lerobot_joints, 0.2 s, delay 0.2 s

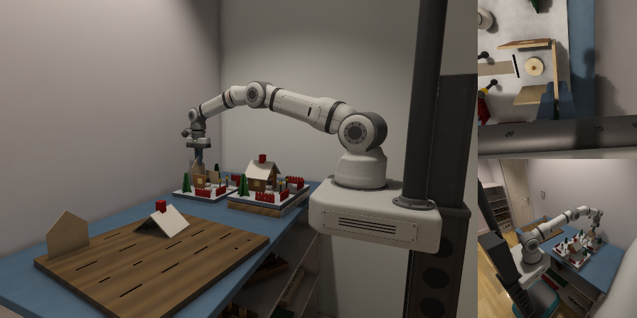R joints 15 68 41 0 72 -103, 783 -193 125, 0 0 -100, 100 -4 0, 3. Torso joints 601. Base. Camera -17 958 387, 45 -88 -17, -89 -45 0
{"j1.pos": 15.0, "j2.pos": 67.7, "j3.pos": 40.6, "j4.pos": 0.0, "j5.pos": 71.7, "j6.pos": -102.9, "grip.pos": 3, "t1.pos": 601.4, "forward.pos": 0.0, "left.pos": 0.0, "turn_left.pos": 0.0}

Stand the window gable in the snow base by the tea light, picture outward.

{"j1.pos": 15.0, "j2.pos": 66.7, "j3.pos": 43.6, "j4.pos": 0.0, "j5.pos": 69.7, "j6.pos": -102.9, "grip.pos": 0, "t1.pos": 601.4, "forward.pos": 0.0, "left.pos": 0.0, "turn_left.pos": 0.0}
